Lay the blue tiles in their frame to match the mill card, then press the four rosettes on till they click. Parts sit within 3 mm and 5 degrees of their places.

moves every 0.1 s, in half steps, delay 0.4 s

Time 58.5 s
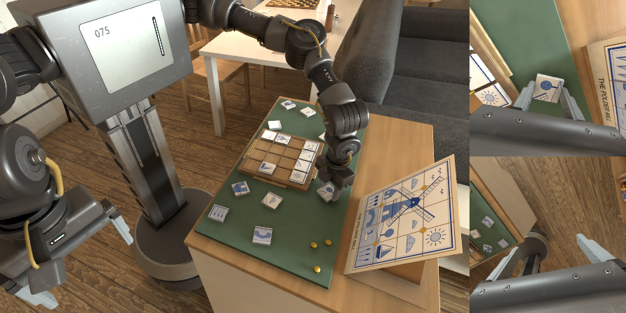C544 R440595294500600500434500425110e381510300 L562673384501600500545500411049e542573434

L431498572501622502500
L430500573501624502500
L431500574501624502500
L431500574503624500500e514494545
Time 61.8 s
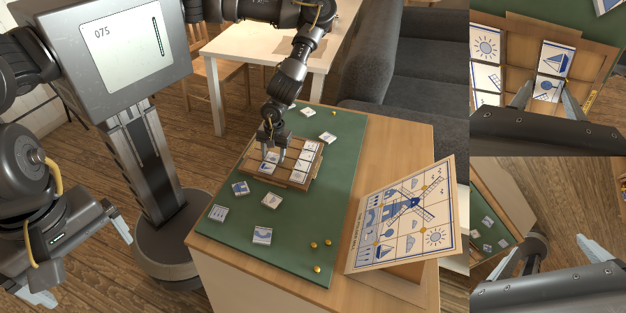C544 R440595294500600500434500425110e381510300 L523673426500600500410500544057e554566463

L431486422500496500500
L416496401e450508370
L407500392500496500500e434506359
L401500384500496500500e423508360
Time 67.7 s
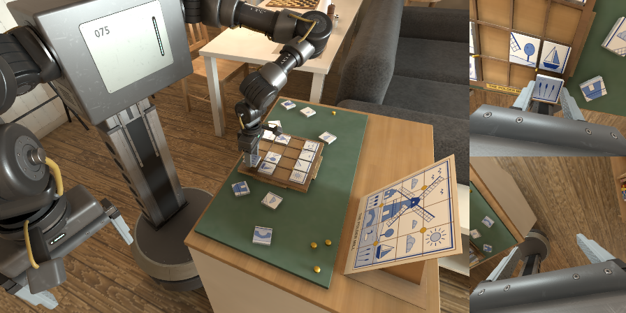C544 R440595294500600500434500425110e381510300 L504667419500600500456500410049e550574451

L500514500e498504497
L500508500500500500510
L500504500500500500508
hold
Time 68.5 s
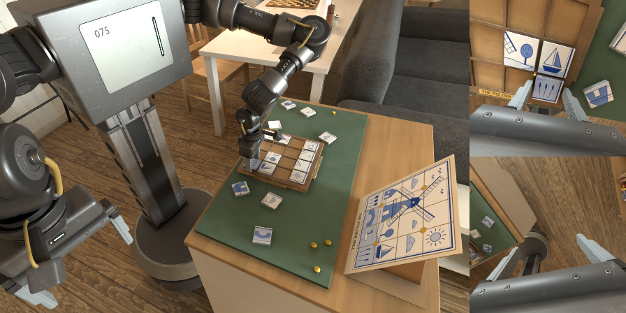C544 R440595294500600500434500425110e381510300 L504673419500600500456500410059e549578451

L502472499506502505500
L503464498508502507500
L501472502508502507500
hold
hold
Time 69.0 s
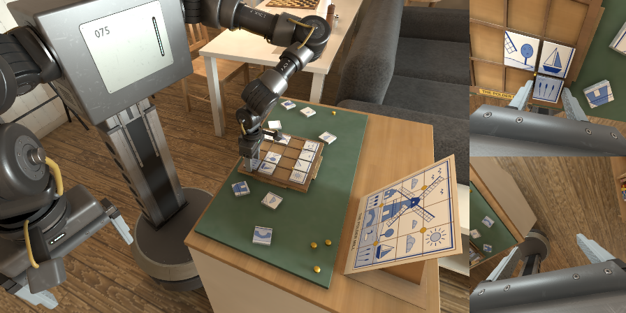C544 R440595294500600500434500425110e381510300 L504672419499600501456500410057e549577451

L500500500
hold
hold
L498510501
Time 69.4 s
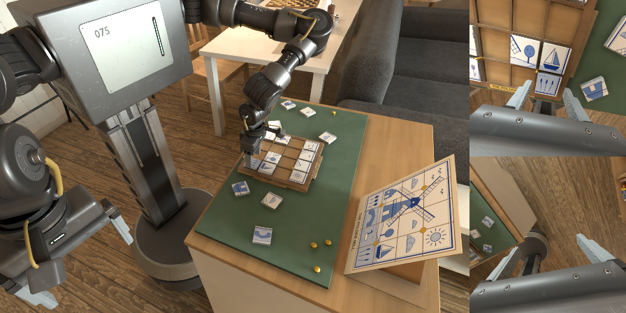C544 R440595294500600500434500425110e381510300 L504667419496600505455502411062e550573451

L498522501
L498528501
L498524501
L498516501
L498510501
hold
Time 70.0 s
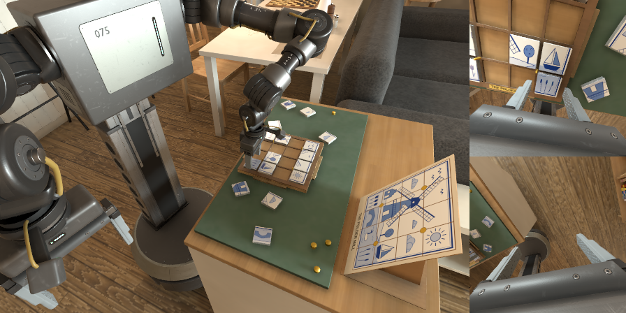C544 R440595294500600500434500425110e381510300 L504669419496600505454503411062e550574451

hold
L500500500498500501476
hold
hold
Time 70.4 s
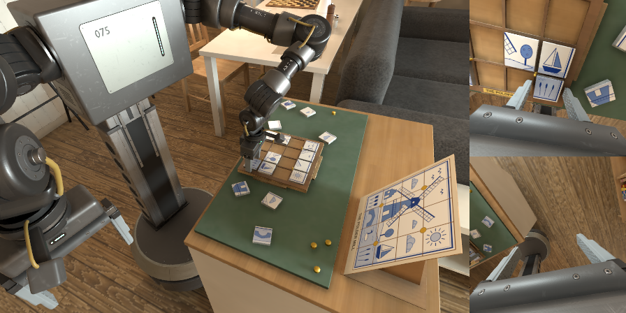C544 R440595294500600500434500425110e381510300 L504672419496600505454503411062e549577451

hold
hold
hold
hold
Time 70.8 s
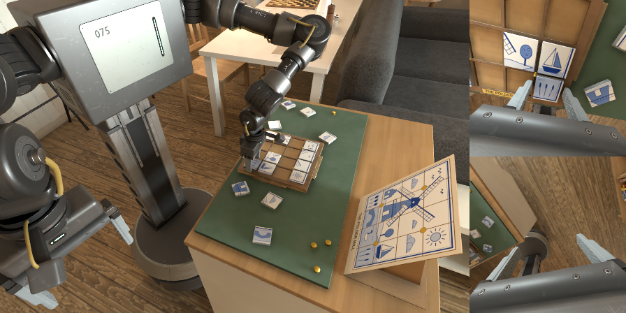C544 R440595294500600500434500425110e381510300 L504672419495600505454502411061e549577451

hold
L500484500498498497500
L498470501495498494500
L498468501494498492500
L498480501495498494500
hold
L500496500499500498500
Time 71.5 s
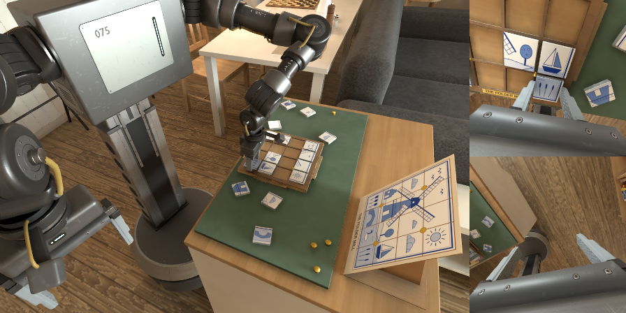C544 R440595294500600500434500425110e381510300 L504672419495600504455502411049e549577451

hold
hold
hold
hold
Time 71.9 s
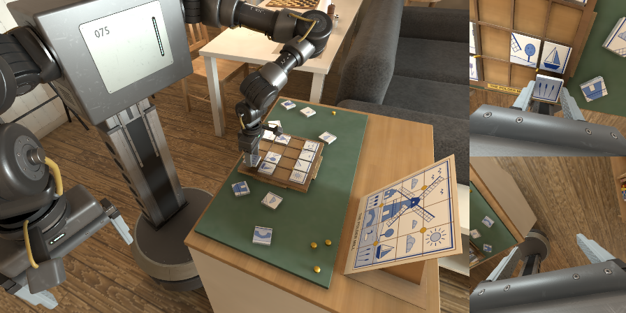C544 R440595294500600500434500425110e381510300 L504667419500600501456501410049e550574451

hold
L502500499500500503500
L502502499502502506500
L502512499502502506500
L500522500
L500526500501500502500
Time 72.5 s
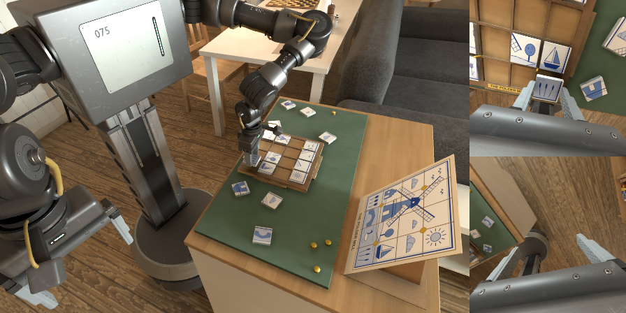C544 R440595294500600500434500425110e381510300 L504667419500600501456501410049e550574450

L498522501
L500514500
L500508500500500500510
L500504500500500500508
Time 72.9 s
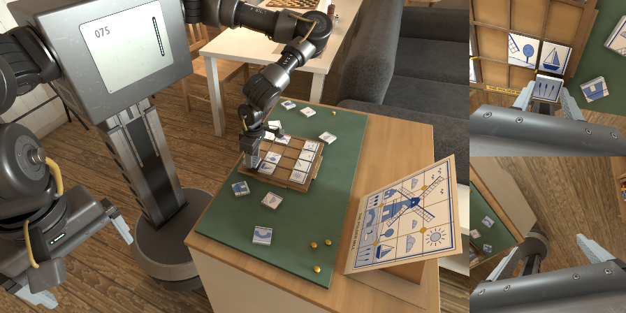C544 R440595294500600500434500425110e381510300 L504669419497600502455500411049e550575452

hold
hold
hold
hold
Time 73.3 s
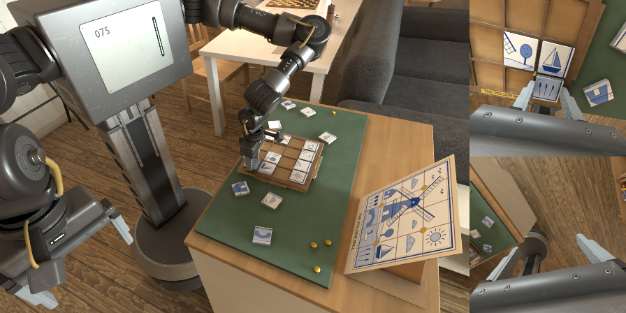C544 R440595294500600500434500425110e381510300 L504672419496600502455500411049e549577452

L500488500
L499474498500502500505
L492462483500516500500
L484462465499534498500
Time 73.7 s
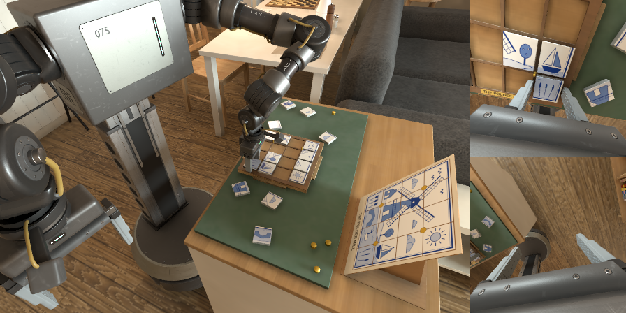C544 R440595294500600500434500425110e381510300 L504672419496600502455500411057e549578452

L471472434499560498500e472474419
L461486412498580497500e460476400
L457498402496588498500
L460504410496584498500
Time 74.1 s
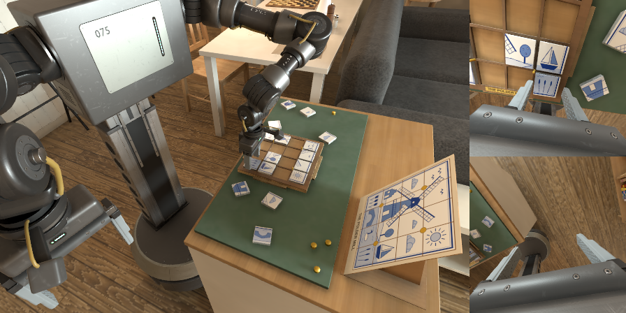C544 R440595294500600500434500425110e381510300 L503668418496600502450500414062e550575451

L470510433496564498500
L479512456497544500500
L489510478497522500500
hold
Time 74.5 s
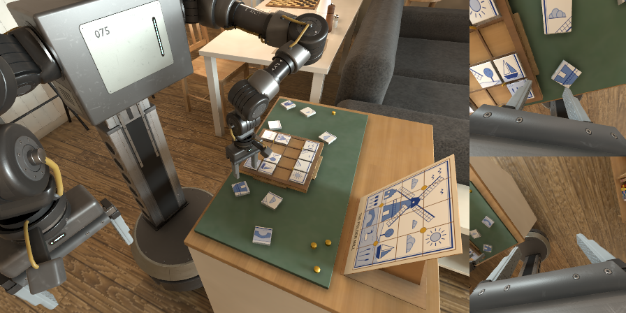C544 R440595294500600500434500425110e381510300 L496665402499600502414500448062e543571434

L499502498500502500500
hold
L500500500
hold
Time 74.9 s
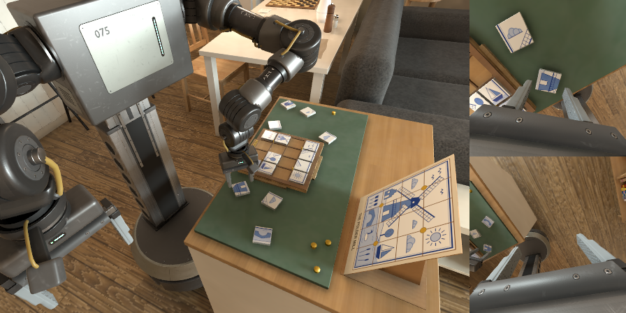C544 R440595294500600500434500425110e381510300 L493667394500600500404500473062e537572426

hold
L501516502
L501530502
L501540502
L500536500
L500526500
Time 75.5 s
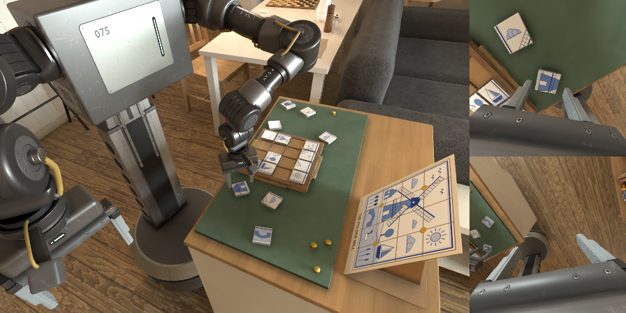C544 R440595294500600500434500425110e381510300 L493667394500600500404500473062e537572425

L500514500
hold
L500502500
L500500500500500500476
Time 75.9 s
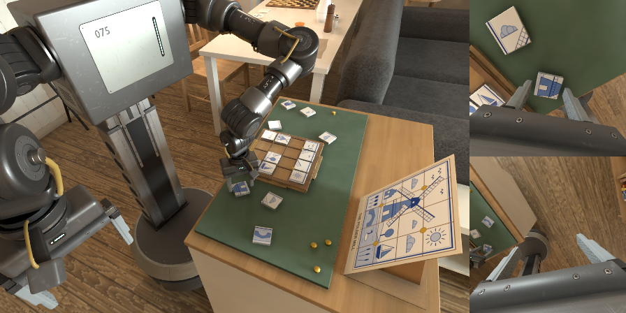C544 R440595294500600500434500425110e381510300 L493673394500600501404500473062e536576426

hold
hold
hold
hold
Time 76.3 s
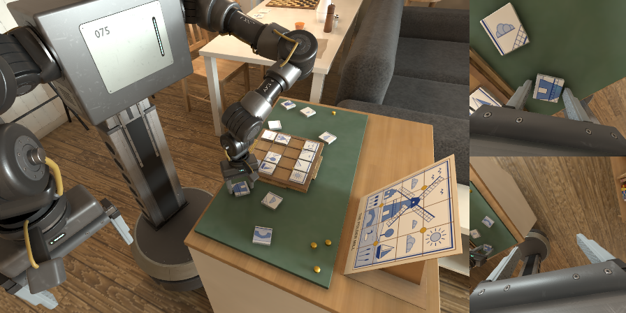C544 R440595294500600500434500425110e381510300 L493675394500600500404500473062e536578426

hold
L500488500
L501474502500498500500
L508462511500484500500
L517460522500466500500
L530460537500442500500
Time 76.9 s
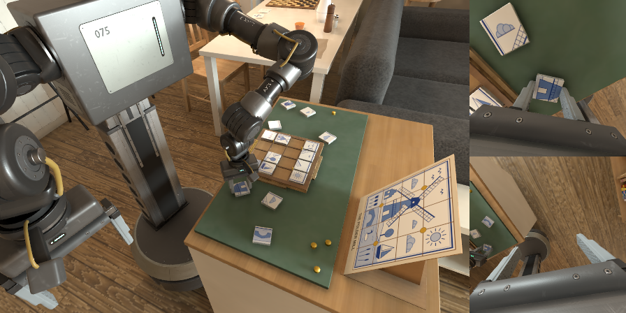C544 R440595294500600500434500425110e381510300 L493675394500600500404500473049e536578426

L542466553500420500500e544476559
L552478566500402500500e547480572
L560490573500388500500e546474578
L562498576502382499500e544482585
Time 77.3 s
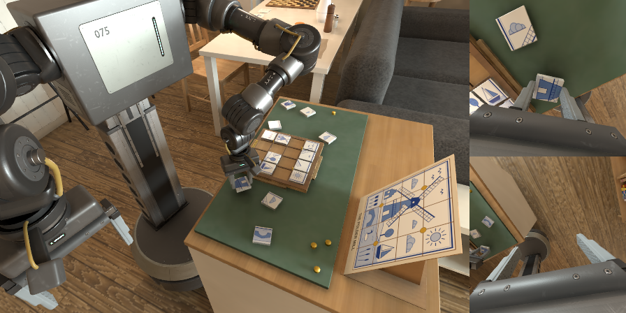C544 R440595294500600500434500425110e381510300 L494670395500600500407500464049e538574428

L562500576500380500500e541486594
L560500577500380500500
L562500576500380500500
L562500579503380500500
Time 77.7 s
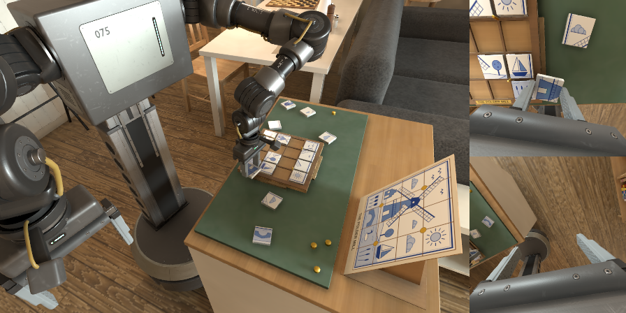C544 R440595294500600500434500425110e381510300 L503665407500600500443500418049e546570441

L562500576502384499500
L554502569502394499500
L546504558500410500500e506496585
L534508542500434500500e503496560
